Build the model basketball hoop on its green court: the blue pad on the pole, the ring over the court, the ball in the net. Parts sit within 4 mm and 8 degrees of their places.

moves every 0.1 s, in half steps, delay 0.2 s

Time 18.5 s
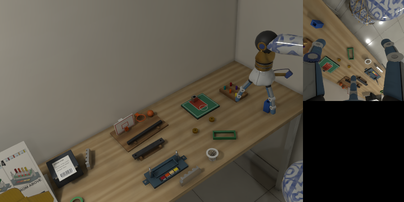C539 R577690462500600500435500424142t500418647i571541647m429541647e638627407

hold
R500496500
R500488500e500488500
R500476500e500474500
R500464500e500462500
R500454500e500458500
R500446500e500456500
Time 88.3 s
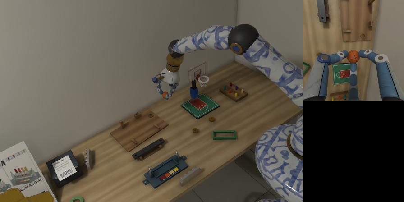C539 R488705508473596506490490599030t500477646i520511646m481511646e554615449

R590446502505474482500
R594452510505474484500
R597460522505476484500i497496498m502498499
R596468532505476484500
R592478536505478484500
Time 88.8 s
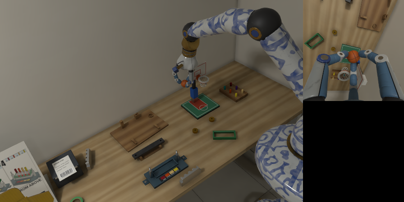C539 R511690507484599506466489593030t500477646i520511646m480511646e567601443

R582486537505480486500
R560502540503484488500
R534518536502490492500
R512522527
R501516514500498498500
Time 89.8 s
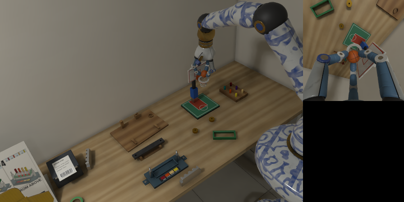C539 R533690520495600508447491584030t500477646i520511646m480511646e573600448

R496512504502500500500
R494524506504500500500
R496528504
R498524502
R500518502
R500514502
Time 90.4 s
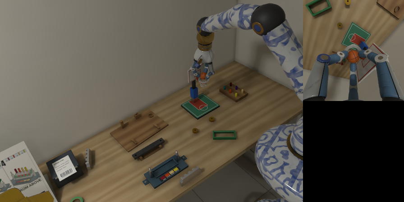C539 R532694521495599510447489584030t500477646i520511646m480511646e571601448

hold
R500502500
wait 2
R500498500t500502499i498499499m501499499
R500496500t500499500i499500500m501500500
R500496498i501500500m499500500
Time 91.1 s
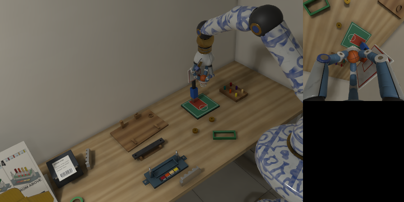C539 R531698521495599510447489584030t500477646i520511646m480511646e570602449

R502496498t500498500i502501500m499501500
R502488498t500496500i505503500m496502500
R504480496t500490500i509506500m491506500
R504468492t500486500i513508500m487508500
R507458486t500483500i515509500m485510500
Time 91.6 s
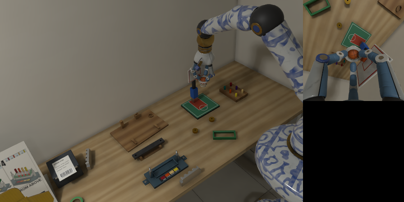C539 R532697521495599510447489584033t500475646i521511646m479511646e571602449

R513448477t500482500i516509500m484510500
R522442465500500498500t500482500i516510500m484510500
R529448454t500485500i514508500m486508500
R533458450
R531466454
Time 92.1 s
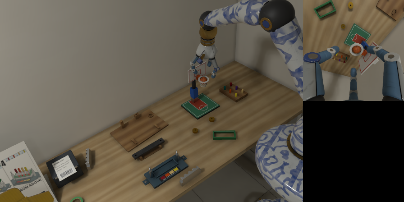C539 R534686517495599510447489584077t500452646i540523647m460523646e577596442

R524474463i502501500m498501500
R516484475
R511490485
R507492490
R502496494
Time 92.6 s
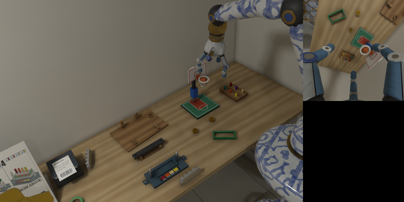C539 R541676505496599510447489584103t500440646i551529647m449530646e586589433

R500498498
hold
hold
hold
hold
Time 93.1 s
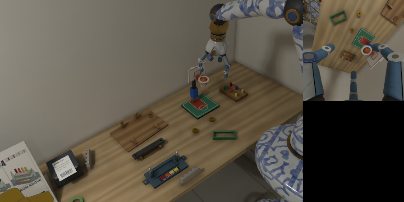C539 R542675503496599510447490584103t500440646i552530647m449530646e588588432

hold
hold
hold
hold
hold
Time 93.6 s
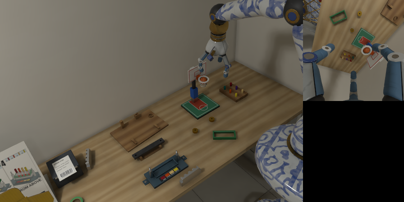C539 R542675503496599510447490584103t500440646i552530647m449530646e588588432

done
